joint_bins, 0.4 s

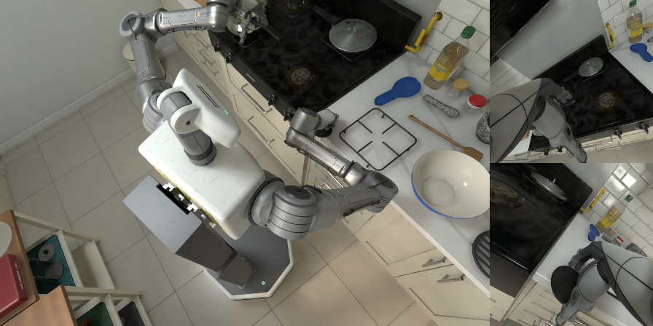R joints 45 30 -74 117 9 -103 100, 562 -58 921, 9 -2 -100, 96 -27 9, 90, tips 9 -10 133, 25 96 136, 7 97 135, -11 44 71. L joints 59 78 -35 134 70 -90 67, 571 290 1248, 0 0 -100, -100 0 0, 104, tips 9 10 133, 25 -112 135, 6 -113 135, -11 -113 131. Torso joints 816. Base. Camera -70 -340 1975, 26 37 -89, 65 -75 -13

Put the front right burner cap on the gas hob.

128 128 128 128 128 128 128 205 128 128 128 128 123 128 128 125 127 128 128 128 128 128 128 128 128 128 128 255 128 128 128 128 128 128 128 128 128 128 128 128 128 128 128 128
